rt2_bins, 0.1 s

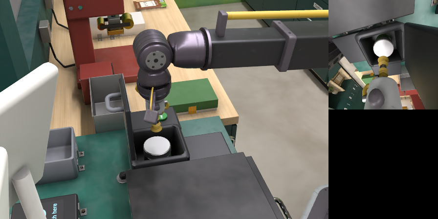R 586 -516 141, 0 0 -100, 71 -71 0, 40. Camera 1104 -129 696, -65 -45 -61, -56 83 -3

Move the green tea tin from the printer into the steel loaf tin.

0 128 128 120 128 128 128 0
